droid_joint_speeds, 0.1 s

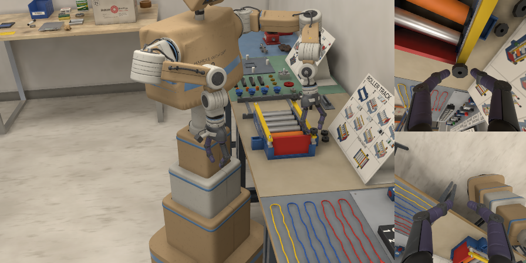R joints 118 48 -123 119 -70 10 -12, 342 -328 185, 0 0 -100, -98 18 0, 27, tips 0 -22 146, 0 21 147. L joints 95 22 -108 94 -62 -9 48, 461 152 126, 25 -11 -96, 40 92 0, 40, tips 0 29 146, 0 -28 147. Torso joints 574. Base. Camera 1089 -1250 995, -58 64 -50, 76 64 -5

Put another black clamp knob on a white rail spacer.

[0.00, 0.00, 0.00, 0.00, 0.00, 0.00, 0.00, 0.78, 0.000, 0.000, 0.000, 0.000, 0.000, 0.000, 0.30, 0.14, 0.02, 0.07, -0.18, 0.39, -0.55, 0.67, 0.000, 0.000, 0.000, 0.000, 0.000, 0.000, 0.000, 0.000, 0.000, 0.00]
